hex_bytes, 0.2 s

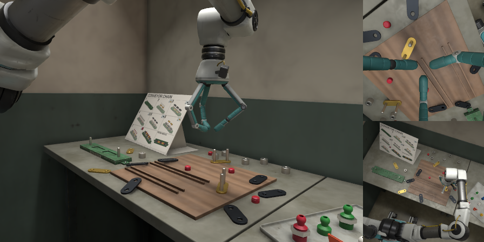R 76 129 654, -1 100 -1, -95 -1 32, 22, tips 0 -17 167, 15 9 167, -15 9 167. Base. Camera 285, 0 13 99, 100 -2 0

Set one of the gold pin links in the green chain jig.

7B07B88438157F57C6DF3800800800800800800800800800800800800
